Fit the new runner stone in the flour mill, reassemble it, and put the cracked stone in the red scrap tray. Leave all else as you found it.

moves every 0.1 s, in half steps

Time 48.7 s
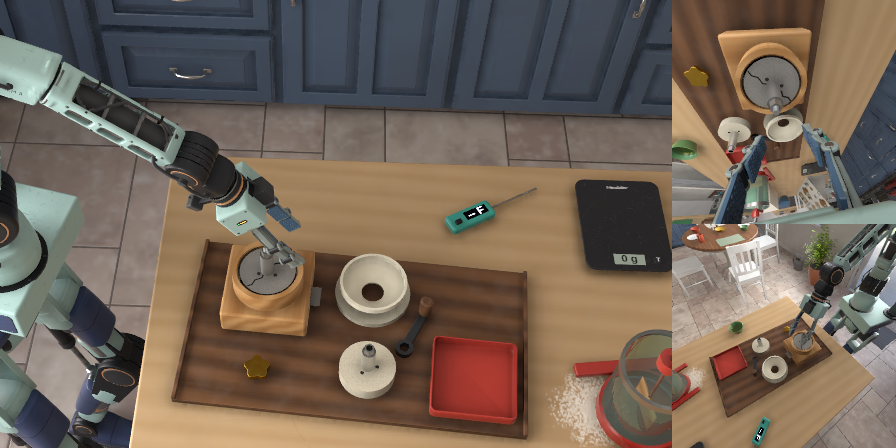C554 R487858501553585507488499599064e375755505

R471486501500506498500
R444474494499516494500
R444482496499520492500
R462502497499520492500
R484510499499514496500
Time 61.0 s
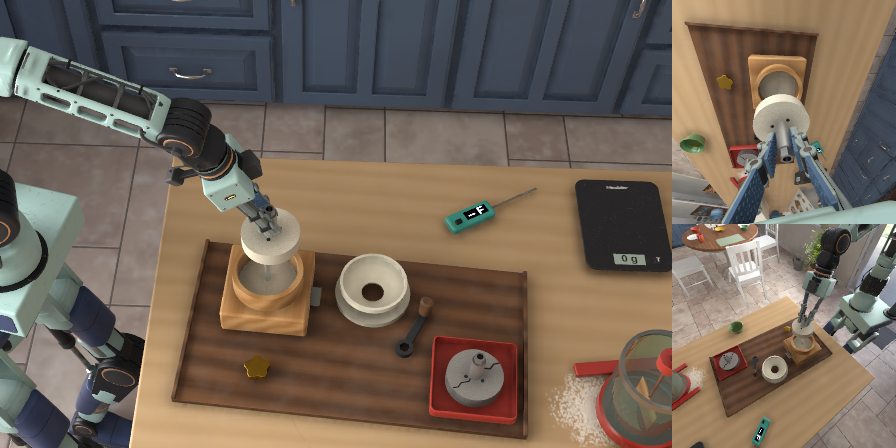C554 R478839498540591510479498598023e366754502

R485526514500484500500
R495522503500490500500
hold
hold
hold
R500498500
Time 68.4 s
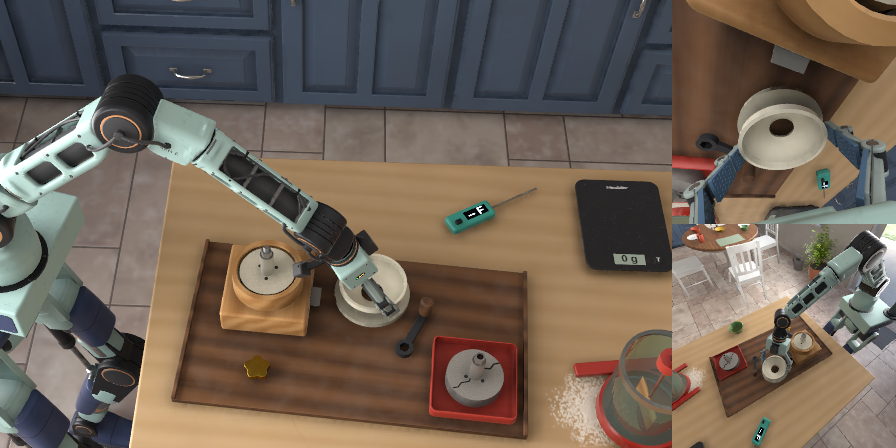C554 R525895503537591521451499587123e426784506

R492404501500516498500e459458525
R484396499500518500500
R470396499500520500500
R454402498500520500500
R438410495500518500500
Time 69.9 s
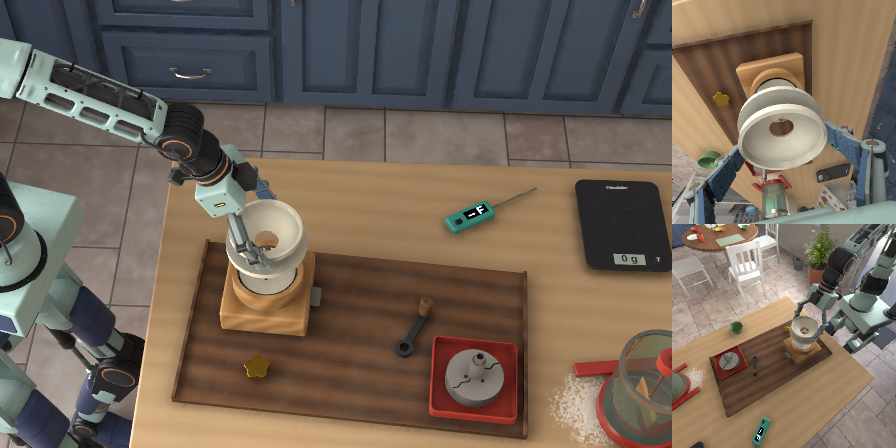C554 R477850500544590501501498600123e366754503

R498584500
R498570500
R498548500
R498524500
hold
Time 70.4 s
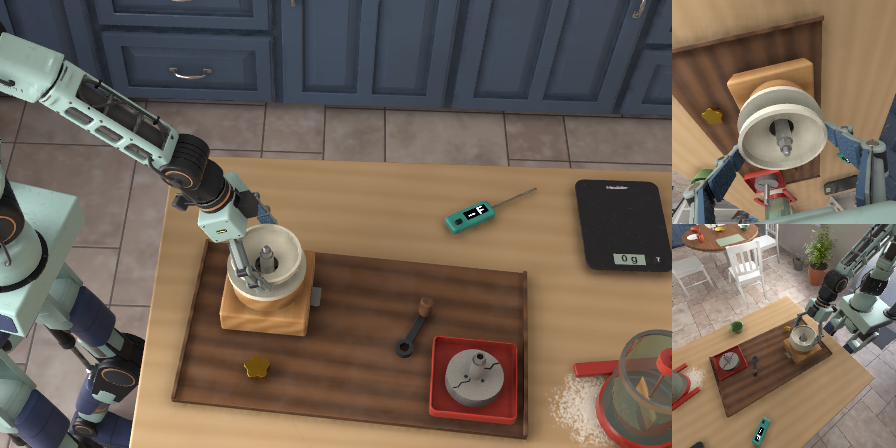C554 R477869500543590500504498600123e375755507

hold
hold
R502506502
R504512503
R502516502498500502500
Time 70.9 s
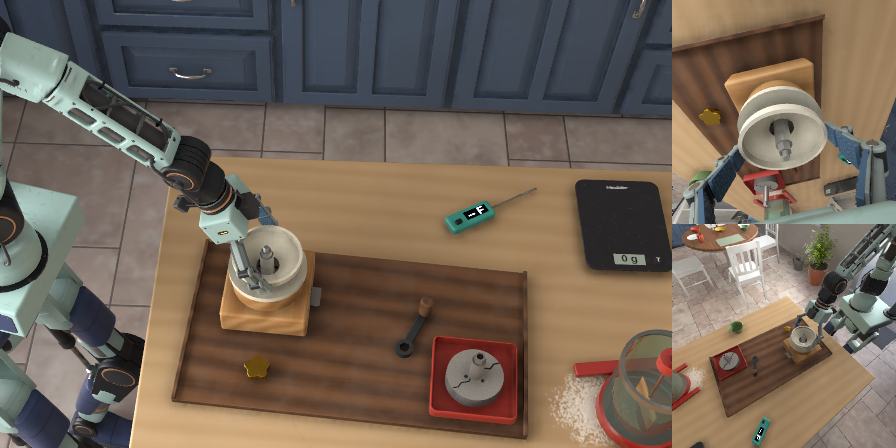C554 R477870500543590500504498600123e376755508

R500514502
R500508500500500500500
R500504500500500500515
hold
R500502500
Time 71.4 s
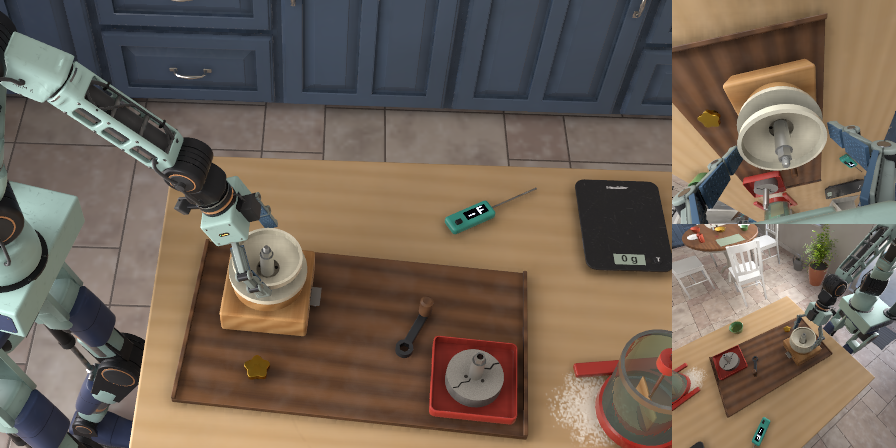C554 R477872501543590500504499600134e378756509

hold
hold
hold
R500476500
R502454500500502500486
R516454499500506500500
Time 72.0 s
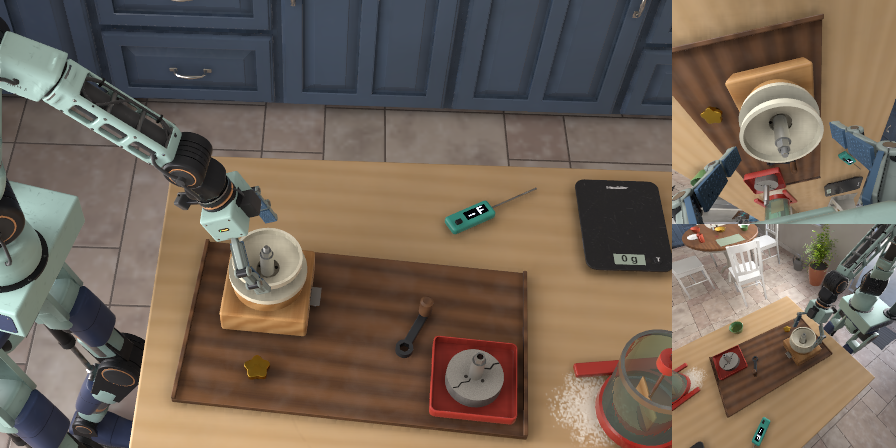C554 R477867501543590499504499600137e375755508

R538470495500510500474
R566488494500512500500
R587498491500512500482e577524544
R597506491500512500500e590532545
R601512492498512500479
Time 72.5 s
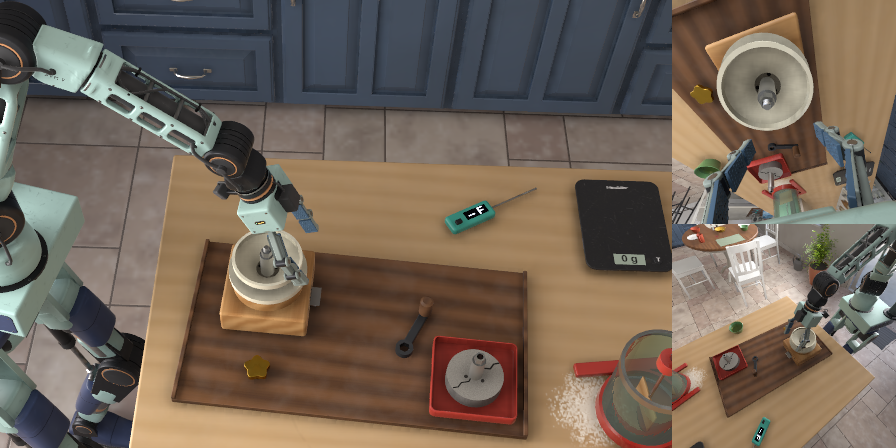C554 R496864499542591495515498599097e390760516

R599516489498514498500
R601520490500514498480
R599522489500512498500
R599524489498512498480
R596526489499512496500
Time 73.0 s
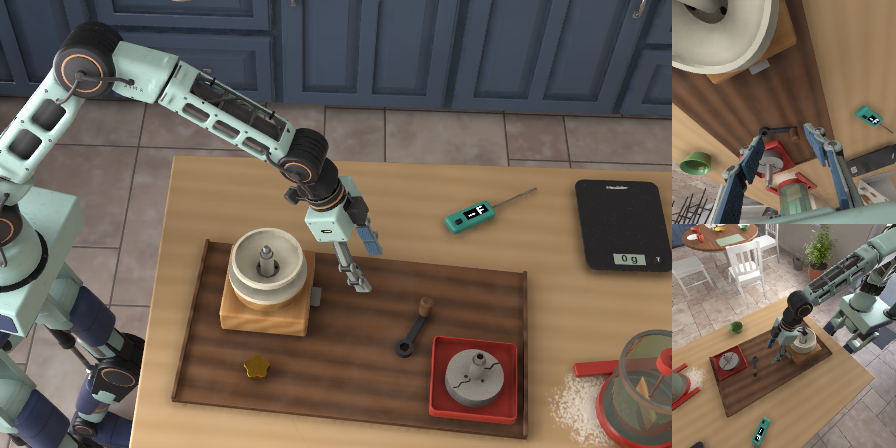C554 R523869496540591489527499596065e415775522

R597528489501512496483
R594534488500512498500
R585538491498514498500
R562540493499514496500
R538538495501510496500
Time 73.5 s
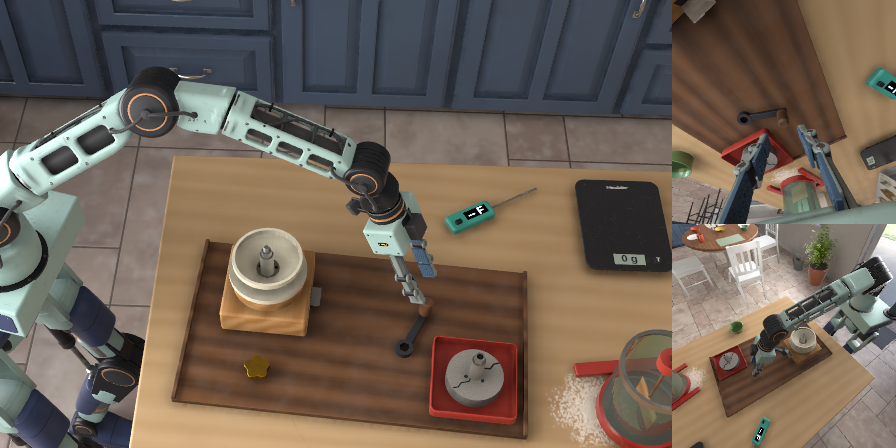C554 R546879494539591484539500592049e434797521

R517522495500506498500
R504508499
hold
hold
R500528500498500498500
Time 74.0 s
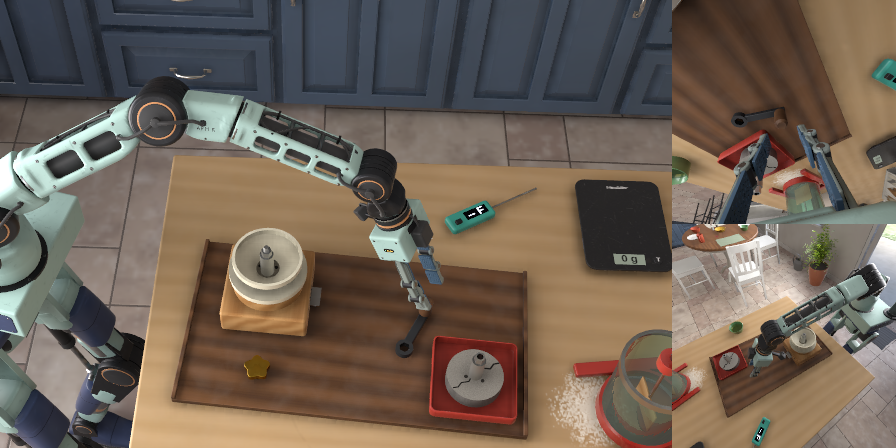C554 R548882494539590483541499591049e436800521

R500556500
R500562500498500498500
R500548498
R498526500
hold
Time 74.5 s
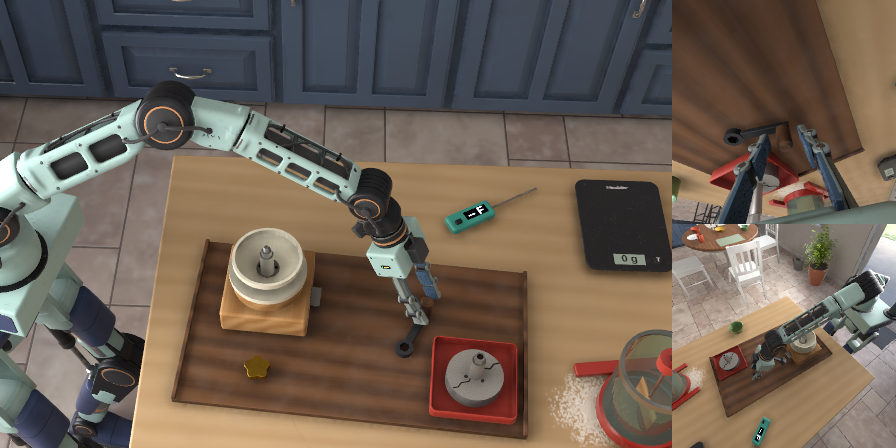C554 R548895493541590482541500591049e438804522

hold
R500500502500500500465
hold
R500500500
hold
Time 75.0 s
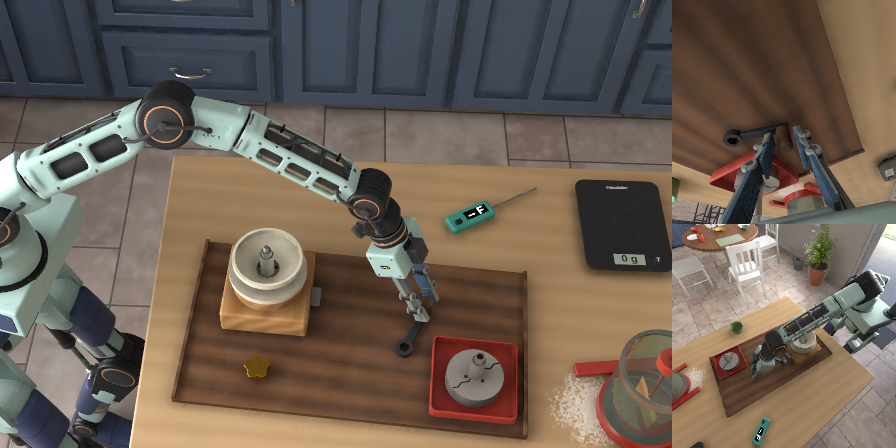C554 R548895494541590482541500591027e438804523

hold
hold
hold
hold
R493476503500498500500e491486506
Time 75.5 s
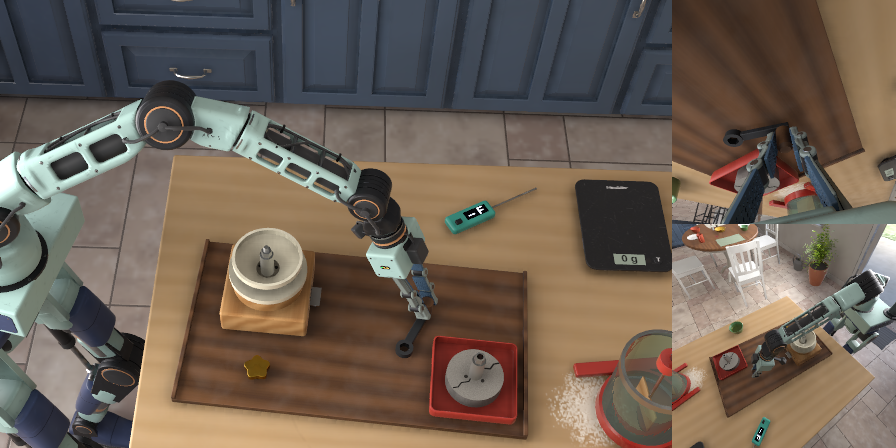C554 R548894493541590482541500591023e438804522

R484452507500494500500e478464508
R461436515500490500500e459436511
R439436524500488500500
R428438530500490500500
R423440533500490502500
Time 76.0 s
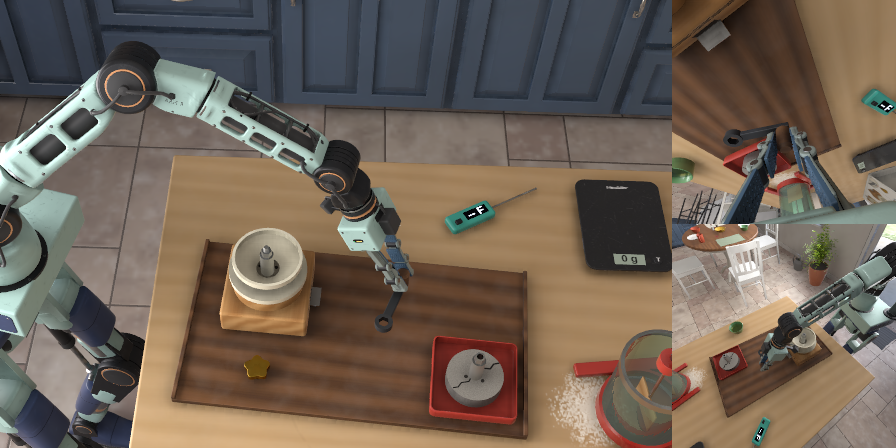C554 R536879498544589486533499594023e425786526

R421444532500488502500
R421446532500488502500
R421448532500490502500
R421448532499488504500
R417448532500488502500
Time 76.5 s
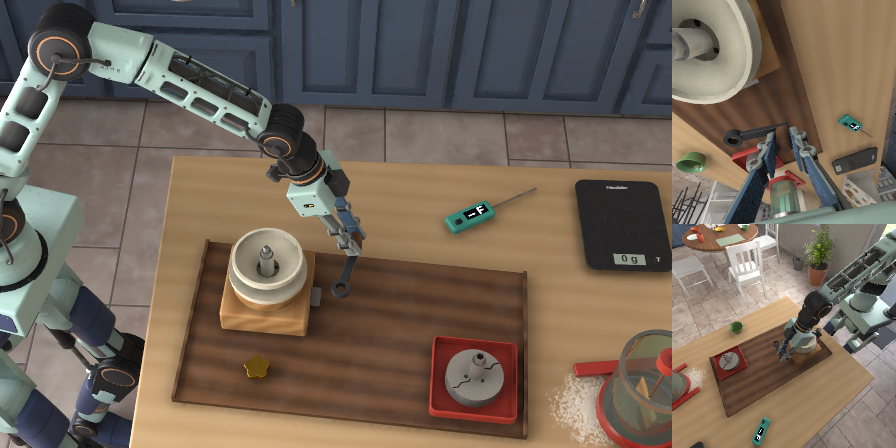C554 R514865507545589491522499597023e403768525

R417450534500488502500
R417452534500490502500
R417454534500490502500
R417458532500488502500
R417460532500488502500
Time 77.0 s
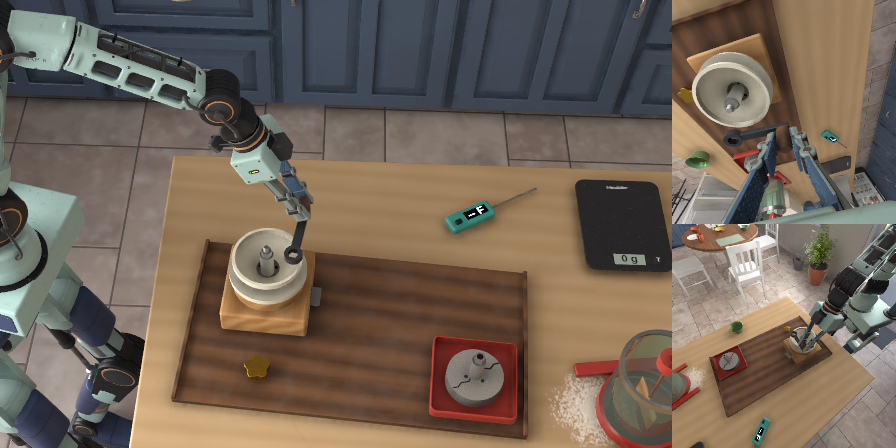C554 R491852516546589496511499599023e378756516

R426472529500490502500
R441488524500490502500
R465508516500490502500
R484522507500492502500
R495518503
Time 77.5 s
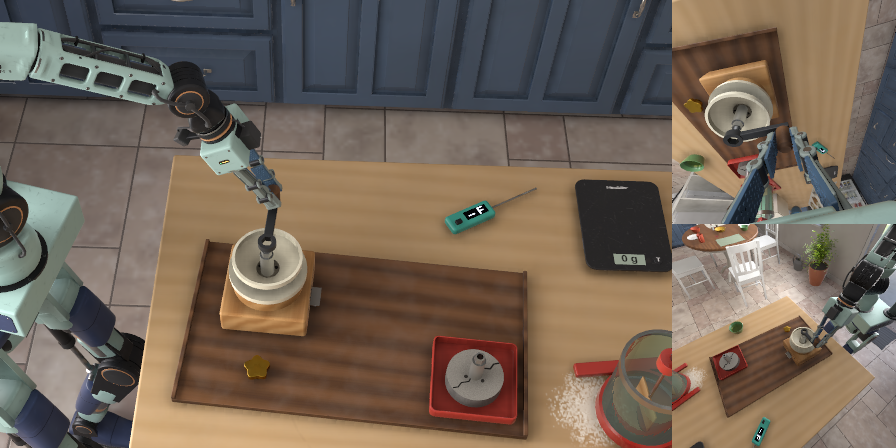C554 R478851522545589500502499600023e367754506

hold
hold
hold
R502508502496500501500
R501514504492500501500
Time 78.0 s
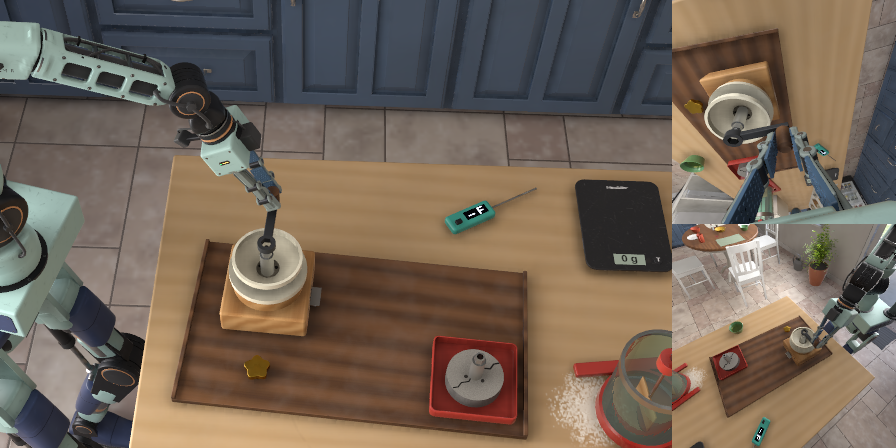C554 R478853522544590498502501600023e368754507

R501518506490500500500
R499518504487500502500
R499516504489500502500
R502514502492500501500
R500508500
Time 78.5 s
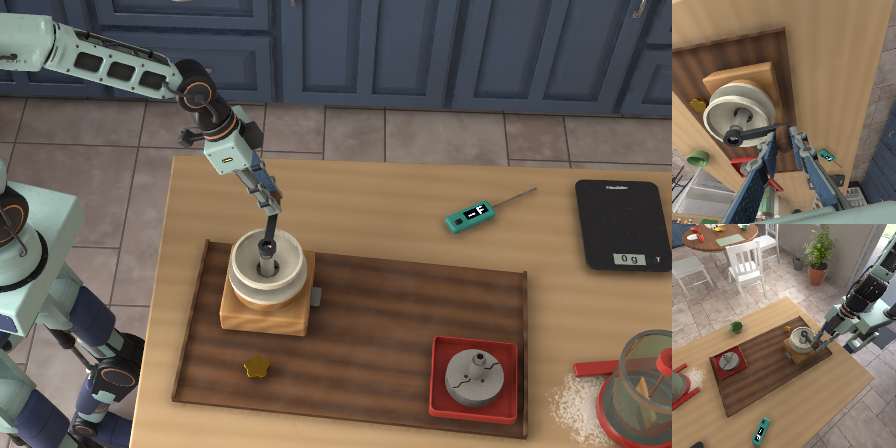C554 R478857523544590491502510600023e371755512

R498504500498500500500
R498502500
R500502498
R501502496
R499502496
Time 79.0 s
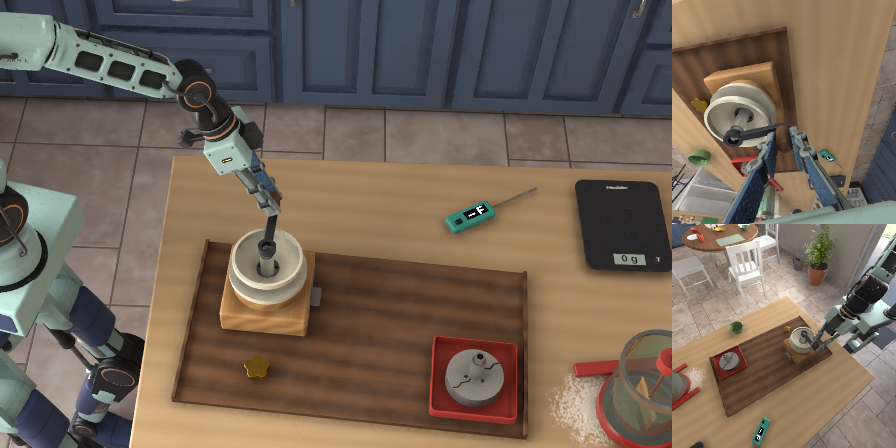C554 R478858523544589489502511599023e372755512

R499502496
hold
R501504496504502501500
R499504496506502499500
R499504496508500499500
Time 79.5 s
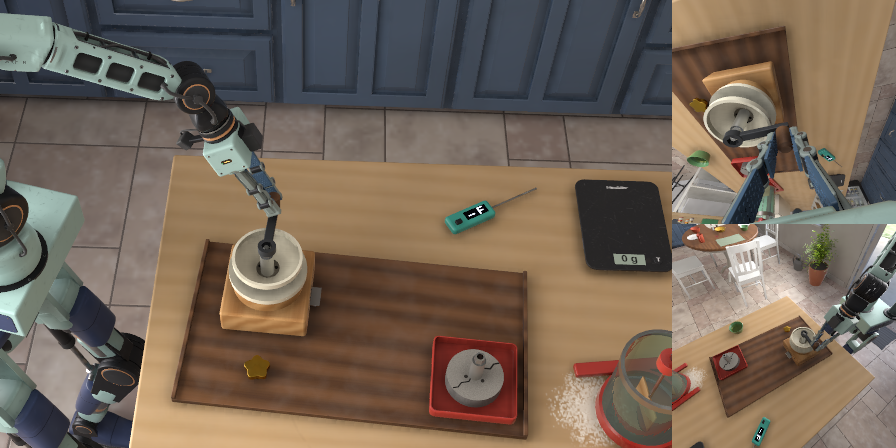C554 R478858523544589491502509600023e371755512

R499504496512500500500
R499506496512500500500
R499510496510502500500
hold
R498514498
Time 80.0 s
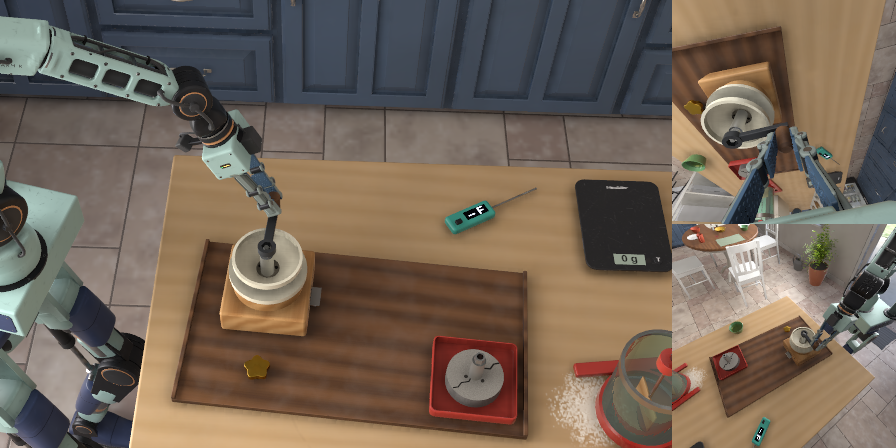C554 R478857523545589495502504600023e370754510

R498514498506500501500
hold
hold
R497496495512500500500
R497482495514500501500
R499472496514500501500
